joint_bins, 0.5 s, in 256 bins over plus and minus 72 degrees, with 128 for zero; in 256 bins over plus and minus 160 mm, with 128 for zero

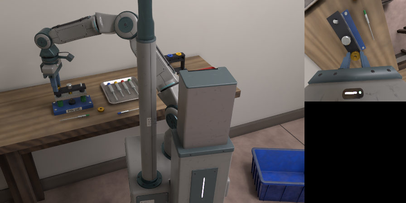R joints -32 41 42 76 -27 74 -5, 384 491 119, 0 -1 -100, -98 19 0, 29. Torso joints 351. Base. Camera -821 242 808, 82 -12 -56, -15 -99 -1

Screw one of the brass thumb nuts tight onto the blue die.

115 122 104 128 144 124 231 0 128 128 128 128
